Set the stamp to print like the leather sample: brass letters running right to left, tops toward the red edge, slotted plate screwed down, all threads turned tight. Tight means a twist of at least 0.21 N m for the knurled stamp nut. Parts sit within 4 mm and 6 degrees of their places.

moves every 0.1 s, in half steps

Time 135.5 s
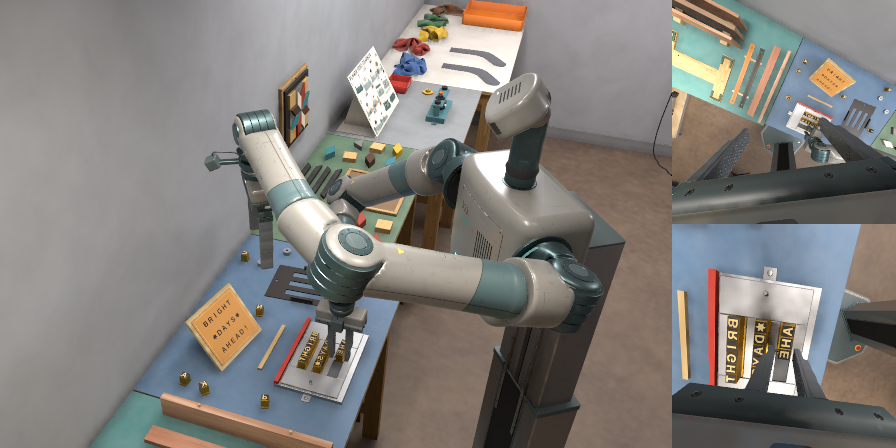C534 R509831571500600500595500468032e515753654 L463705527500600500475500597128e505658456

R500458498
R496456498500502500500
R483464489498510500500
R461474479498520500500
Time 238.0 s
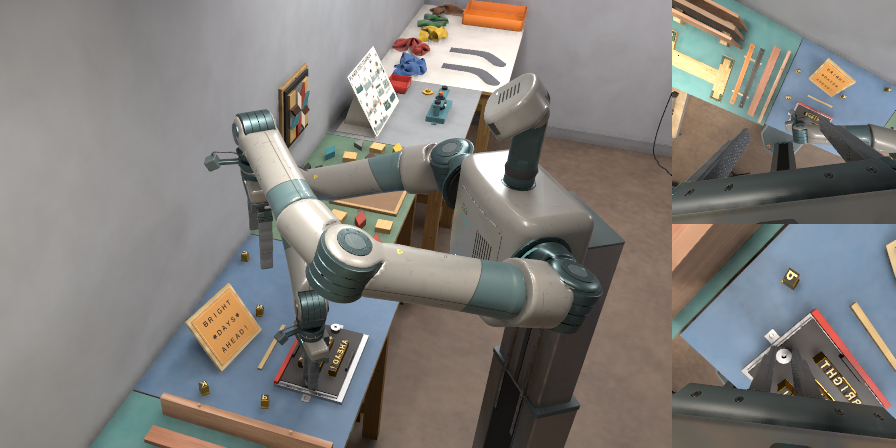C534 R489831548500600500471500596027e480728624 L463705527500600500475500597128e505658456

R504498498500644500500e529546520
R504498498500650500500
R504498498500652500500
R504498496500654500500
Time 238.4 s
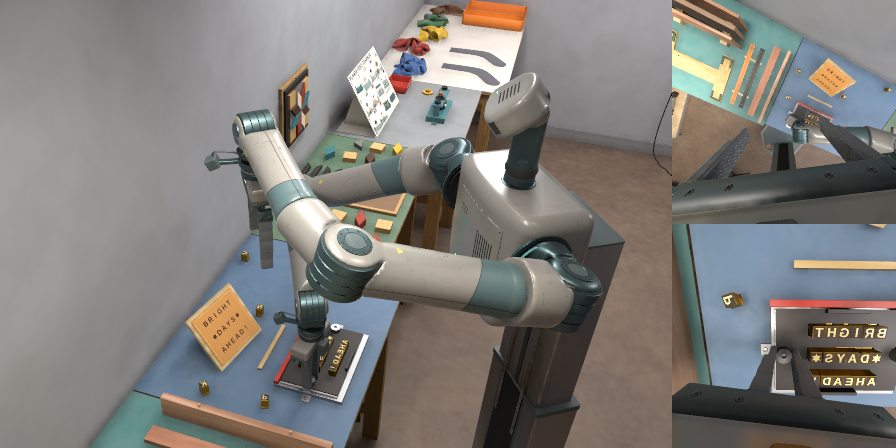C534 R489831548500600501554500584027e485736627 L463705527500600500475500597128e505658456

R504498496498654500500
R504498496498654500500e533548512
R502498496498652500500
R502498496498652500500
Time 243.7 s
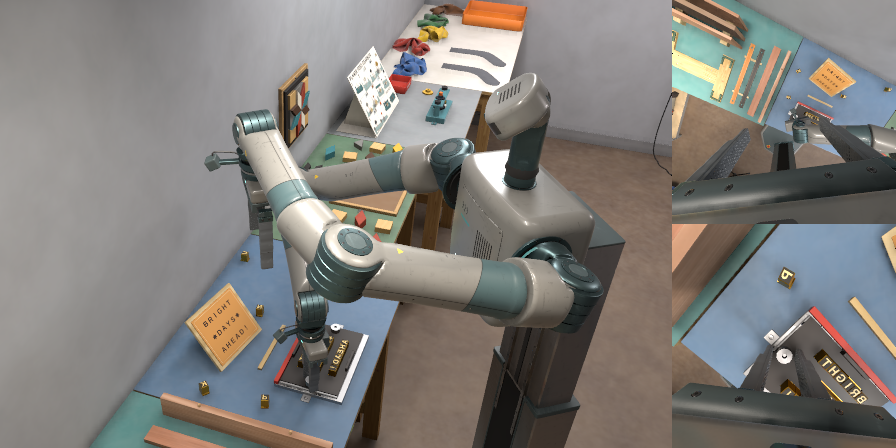C534 R489832548500600500460500592041e480729624 L463705527500600500475500597128e505658456

R502498500500422500460
R502498500500458500500
hold
hold
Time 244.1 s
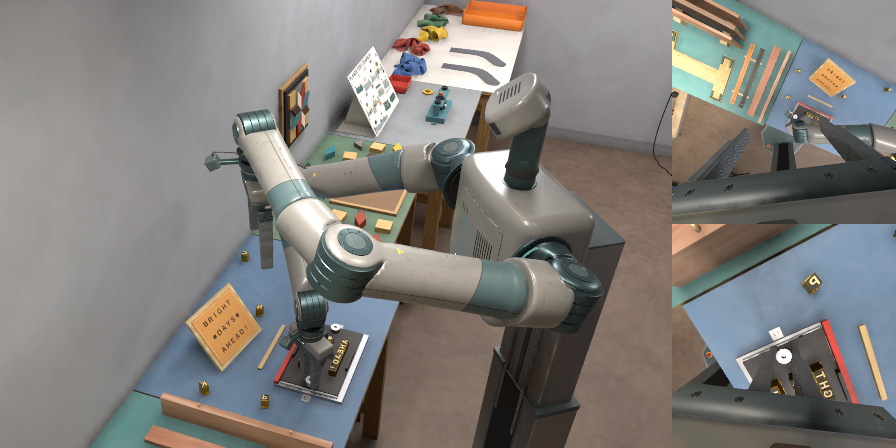C534 R489832548500600500438500578027e479726623 L463705527500600500475500597128e505658456

R504498498502514500500e497498492
R504498498502542500500
R504498498502578500500
R504498498500614500500
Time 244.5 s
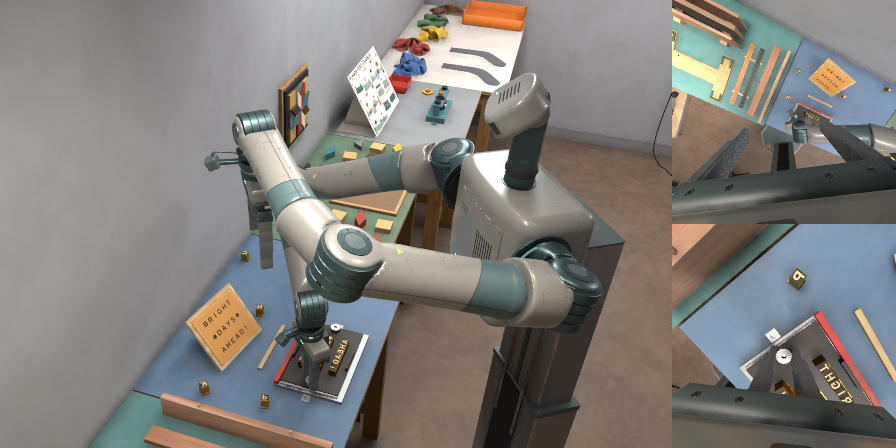C534 R489832548500600500462500593027e479727623 L463705527500600500475500597128e505658456

R504498498500636500500
R504498498500646500500
R504498498500648500500
R504498496500650500500
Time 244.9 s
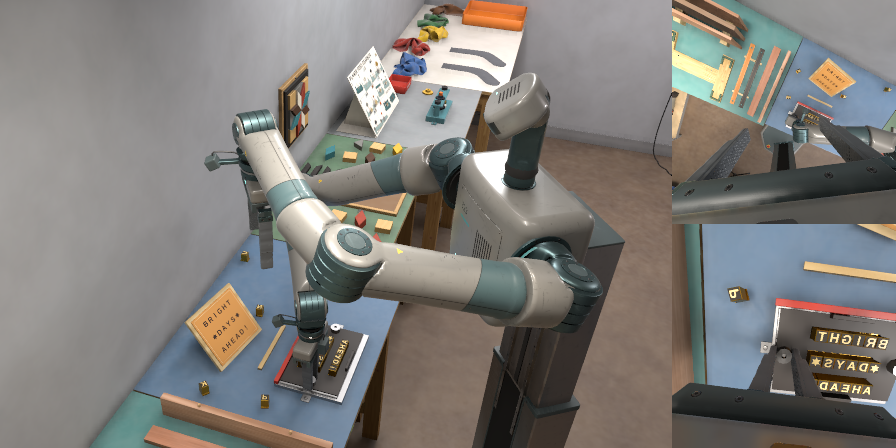C534 R489832548500600500544500590027e484735627 L463705527500600500475500597128e505658456

R504498496500650500500e531546514
R504498496500650500500
R502498496500650500500
R502498496500652500500
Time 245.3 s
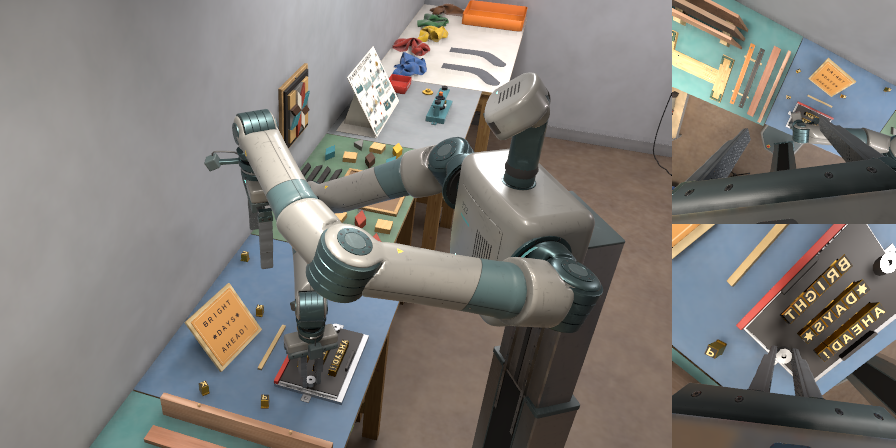C534 R489832548500600500597500523027e490744630 L463705527500600500475500597128e505658456

R502498496500652500500
R502498496500652500500
R502498496500650500500
R502498496500650500500e538548500
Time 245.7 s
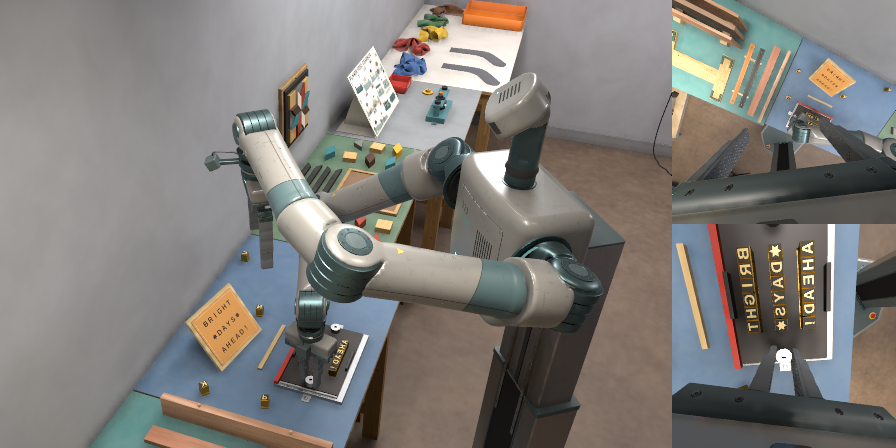C534 R490832548501600500579500439027e497753631 L463705527500600500475500597128e505658456

R502498496500650500500
R500498496500650500500
R500498496500650502500
R500498496500650502500
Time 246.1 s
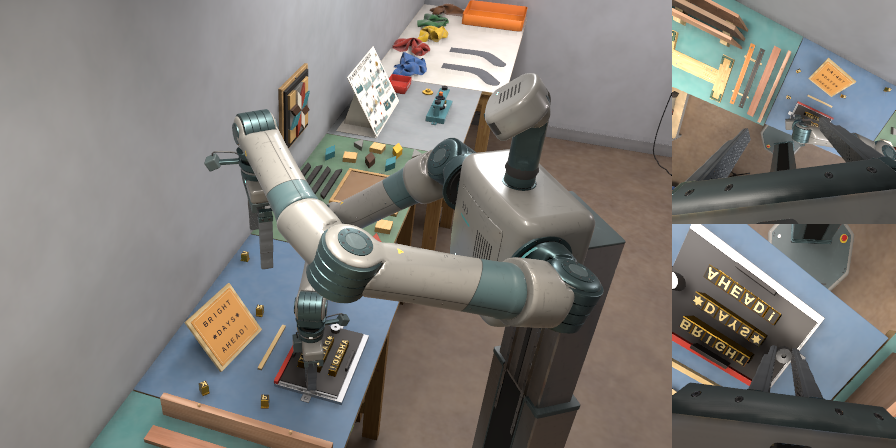C534 R489832548500600500503500400027e505761631 L463705527500600500475500597128e505658456

R502498496500652500500
R502498496500652500500
R502498496500640500500e545544481
R502498498500616500500e523522489
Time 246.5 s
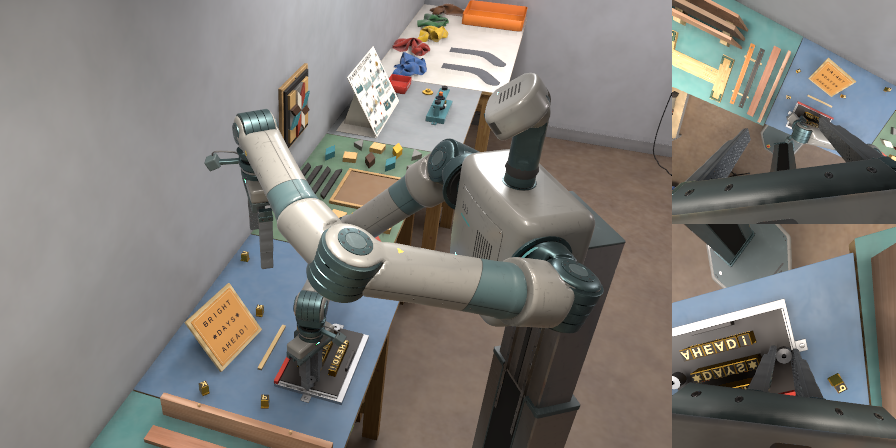C534 R490832548501600500427500431028e514770629 L463704527500600500475500597128e505658456

R500500498502582500500
R500500498502544500500
hold
R502500498500506502500
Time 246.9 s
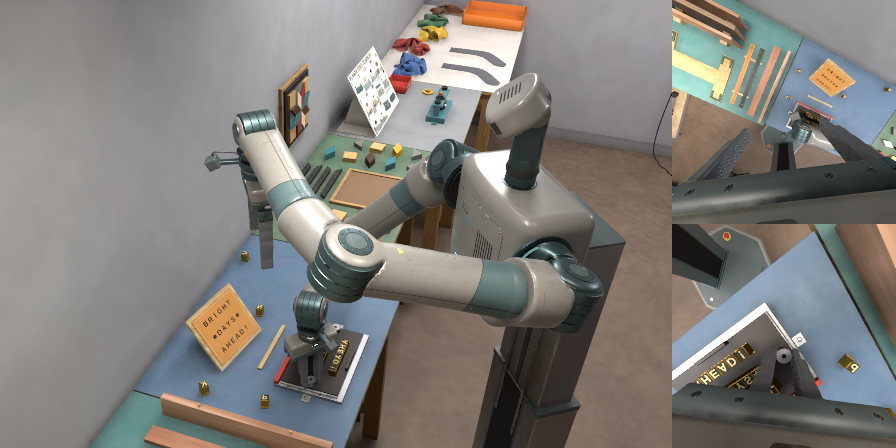C534 R490832548501600500411501454026e515772628 L463705527500600500475500597128e505658456

hold
hold
R502500498500516500500
R502500498500532500500
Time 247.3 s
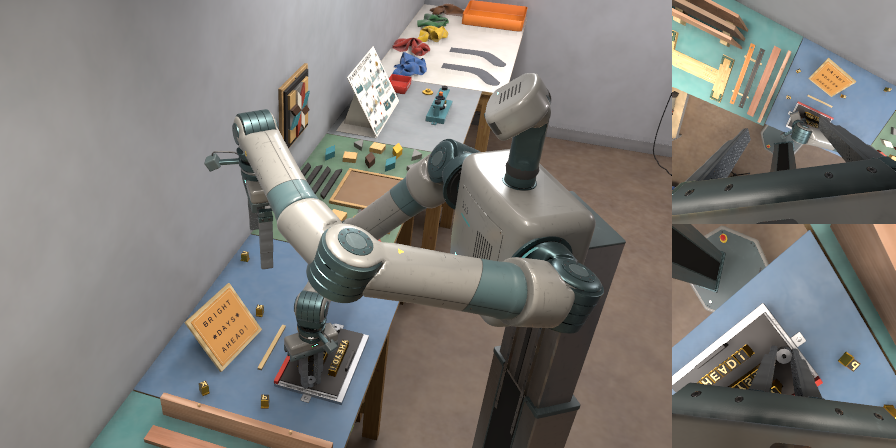C534 R490832548500600500409500459026e516772628 L463705527500600500475500597128e505658456

R500498498500542500500
R500498500500538500500
R500498500500530500500
hold
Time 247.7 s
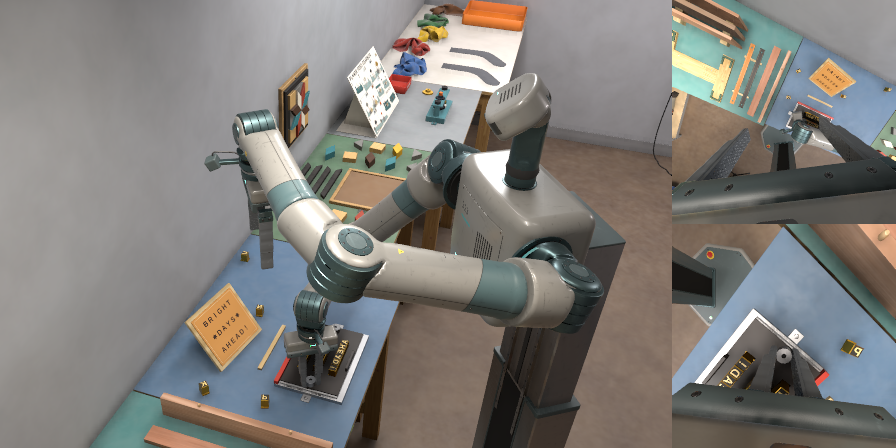C534 R489832548501600500403501477026e519775627 L463705527500600500475500597128e505658456

hold
hold
R502498498500502500515
hold
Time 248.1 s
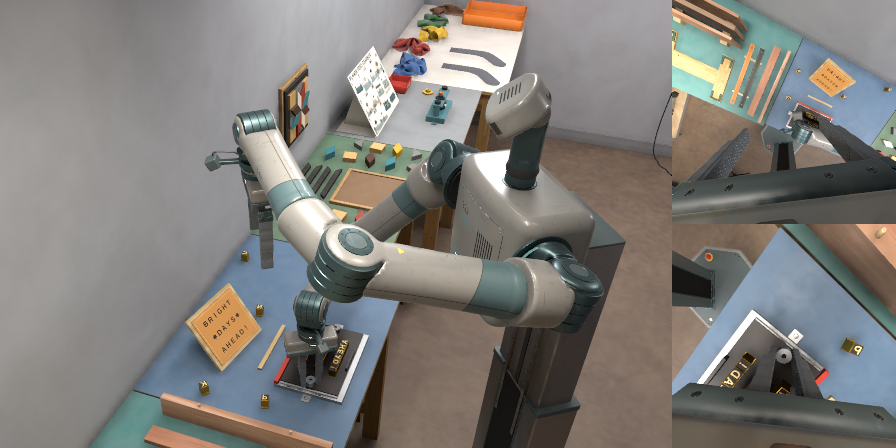C534 R489832548501600500402500478041e519775626 L463705527500600500475500597128e505658456

hold
hold
R502496500
R502478500e488492499
R502458498e480488499
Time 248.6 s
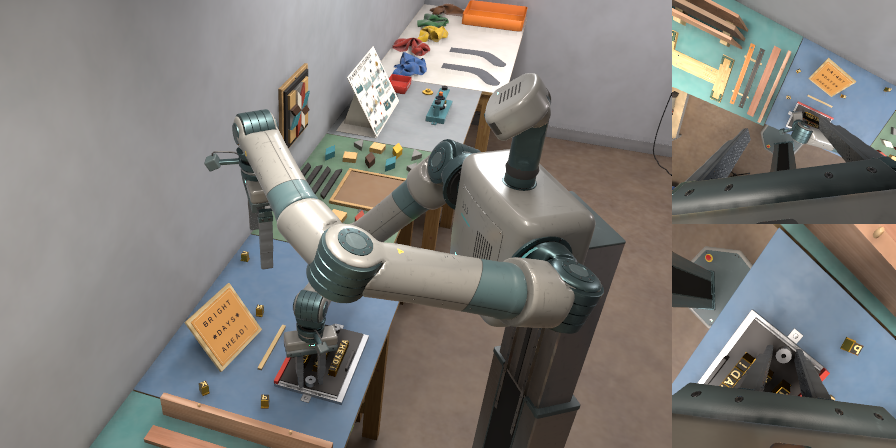C534 R489831548501600500402501479041e519775626 L463705527500600500475500597128e505658456

R504446498
R506442494500496500500
R511434491502488500500
R519420481500480500540e451468487
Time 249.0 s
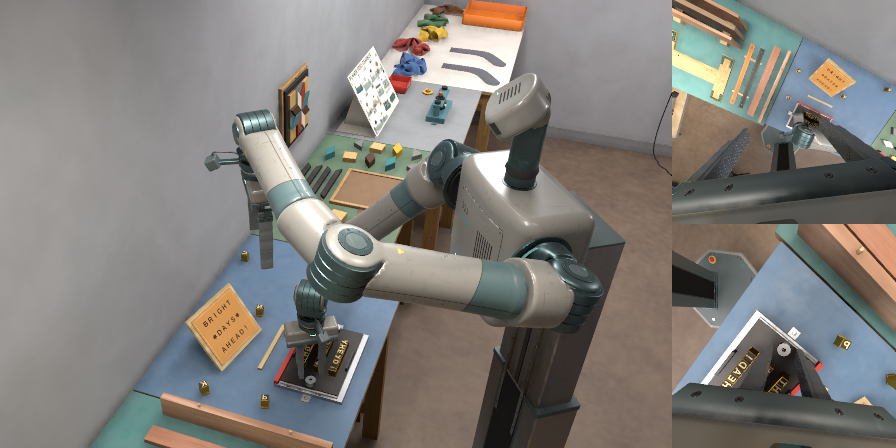C534 R490822547500600500403500477041e515773626 L463705527500600500475500597128e505658456

R528396470500466500540e413432484
R539376458500452500538e379396480
R551368449500436500500e360368463
R560374444502428500500e359354445
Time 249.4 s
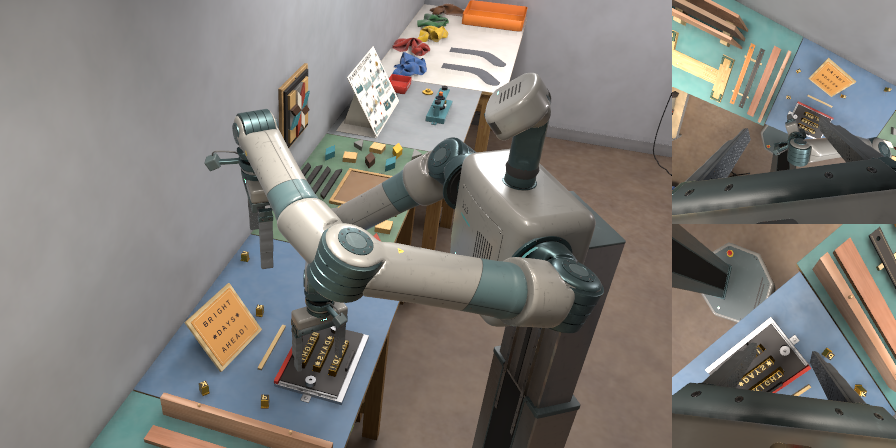C534 R495803541499600499412499453100e498758622 L463705527500600500475500597128e505658456

R560404446502430498500e384366438
R553438451502438498500e414390438
R540470466500456496500e447422459
R525486480500474498500e467448478
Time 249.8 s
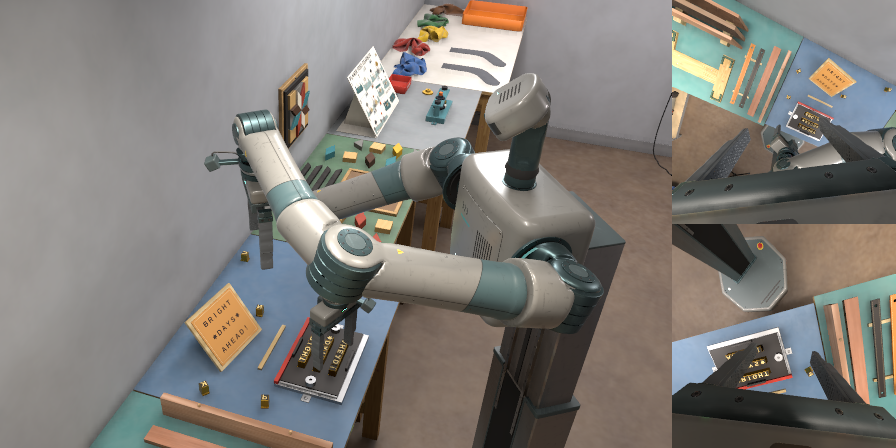C534 R503790533499600500433500426100e482739612 L463705527500600500475500597128e505658456

hold
hold
hold
hold
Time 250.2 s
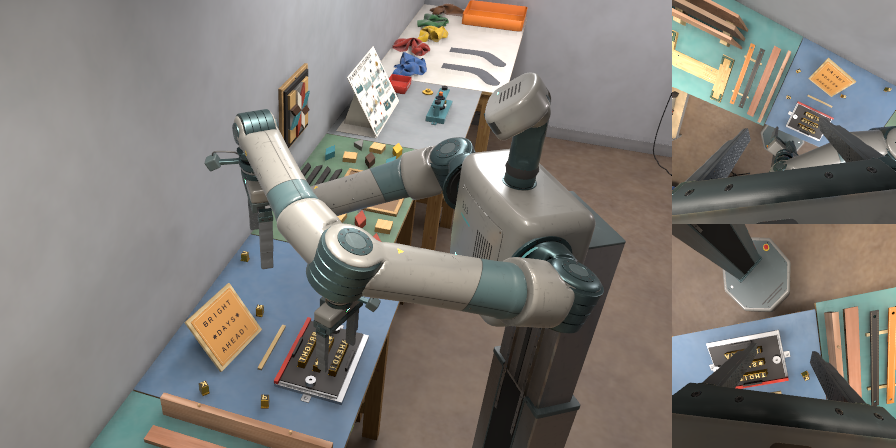C534 R505789532500600500439500421100e480736611 L463705527500600500475500597128e505658456

hold
hold
hold
hold
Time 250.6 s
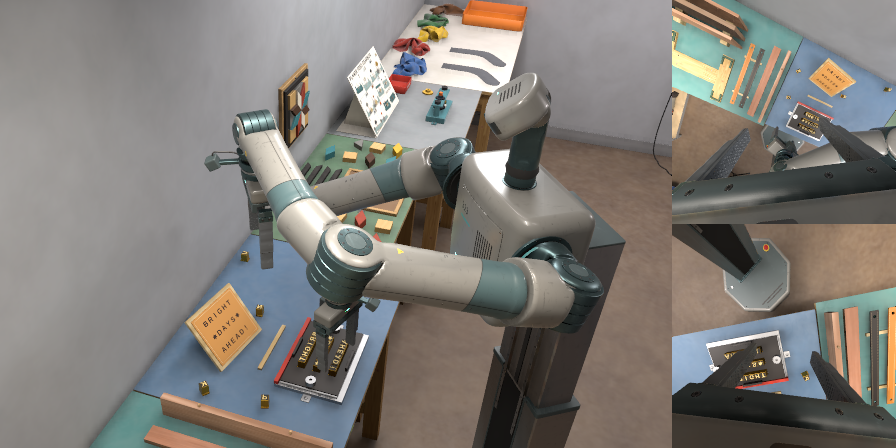C534 R505789532500600500438500421100e480736611 L463705527500600500475500597128e505658456

hold
hold
hold
hold
